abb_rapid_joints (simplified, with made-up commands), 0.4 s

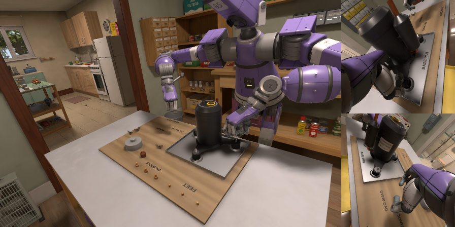R joints 89 82 -71 129 80 -49 2, 415 -224 111, 0 0 -100, 71 71 0, 18, tips 17 23 107, 17 70 108, 7 44 74, -10 40 66. L joints 95 58 -86 133 49 -55 36, 411 89 66, 1 0 -100, -70 71 0, 9, tips 17 -30 107, 18 -64 108, 6 -44 67, -10 -41 59. Torso joints 415. Base. Camera 986 324 454, -64 -65 -40, -67 73 -13
T_ROB_R: MoveAbsJ [89.1,82.0,-70.8,129.1,80.2,-48.9,2.4], v10, fine, tool0;
T_ROB_R: g_MoveTo 18.4;
T_ROB_R: Set_thumb [17.1,23.5,106.5];
T_ROB_R: Set_index [17.1,69.9,108.1];
T_ROB_R: Set_middle [6.6,43.9,74.3];
T_ROB_R: Set_ring [-10.1,40.0,65.8];
T_ROB_L: MoveAbsJ [94.6,58.2,-85.9,132.5,49.4,-55.4,36.2], v10, fine, tool0;
T_ROB_L: g_MoveTo 9.2;
T_ROB_L: Set_thumb [17.2,-29.6,106.6];
T_ROB_L: Set_index [17.7,-63.9,107.6];
T_ROB_L: Set_middle [6.0,-43.6,66.8];
T_ROB_L: Set_ring [-9.8,-41.4,59.3];
Set_torso [415.4];
Set_base [0.0,0.0,0.0];

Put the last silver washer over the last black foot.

T_ROB_R: g_MoveTo 18.7;
T_ROB_R: Set_thumb [17.1,23.6,106.5];
T_ROB_R: Set_index [17.1,70.0,108.1];
T_ROB_R: Set_middle [6.6,43.9,73.7];
T_ROB_R: Set_ring [-10.1,39.9,65.4];
T_ROB_L: MoveAbsJ [93.9,58.0,-86.2,131.2,50.0,-54.0,35.1], v20, fine, tool0;
T_ROB_L: g_MoveTo 5.8;
T_ROB_L: Set_thumb [17.3,-32.4,105.5];
T_ROB_L: Set_index [18.4,-61.2,106.4];
T_ROB_L: Set_middle [6.0,-43.9,67.4];
T_ROB_L: Set_ring [-9.8,-41.6,59.0];
